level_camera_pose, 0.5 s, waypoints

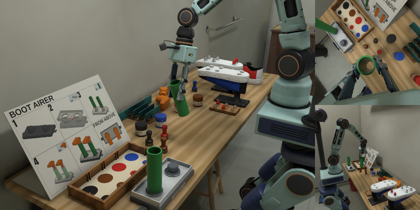R 71 444 1110, -14 97 -22, -56 10 83, 43. Base. Camera 663, 0 41 91, 100 0 0
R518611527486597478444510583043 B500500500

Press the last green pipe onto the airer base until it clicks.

R514617478486589457408505540032
